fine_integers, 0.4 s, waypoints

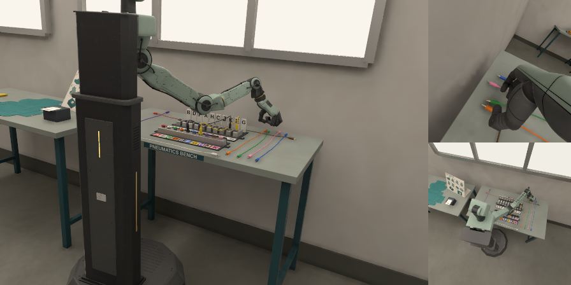R 685 -508 907, 26 9 -96, -12 -98 -13, 24, tips 22 26 129, 22 85 130, 8 53 90, -13 48 79. Base. Camera -1237 -834 1400, 90 31 -31, 34 -94 7
68516,-50769,90733,-29995,2102,-3800,2369,2226,2604,12902,2237,8511,13035,769,5256,8973,-1335,4826,7928,0,0,0

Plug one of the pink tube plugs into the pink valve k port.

67230,-54119,89861,-30794,1984,-3757,1460,2200,3066,12850,2267,7796,13017,762,5236,9047,-1336,4763,7901,-3,0,1
